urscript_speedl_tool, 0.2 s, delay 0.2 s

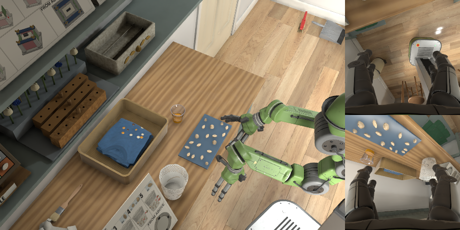R 294 1402 1007, -71 71 3, 8 13 -99, 126, tips 18 -74 147, 18 74 147, -18 74 147, -18 -74 147. L 284 1446 769, 0 100 0, 74 0 67, 126, tips 18 74 147, 18 -74 147, -18 -74 147, -18 74 147. Base. Camera 1606, 2 78 62, 100 -3 0

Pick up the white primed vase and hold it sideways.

speedl(in_tool([0.002, 0.007, -0.011, 0.01, -0.01, 0.00]), a=5) # right
rq_move(0) # right
set_thumb([0.000, 0.000, 0.000]) # right
set_index([0.000, 0.000, 0.000]) # right
set_middle([0.000, 0.000, 0.000]) # right
set_ring([0.000, 0.000, 0.000]) # right
speedl(in_tool([-0.010, 0.001, -0.004, 0.00, 0.00, 0.00]), a=5) # left
rq_move(0) # left
set_thumb([0.000, 0.000, 0.000]) # left
set_index([0.000, 0.000, 0.000]) # left
set_middle([0.000, 0.000, 0.000]) # left
set_ring([0.000, 0.000, 0.000]) # left
set_base([0.053, 0.004, 0.16])
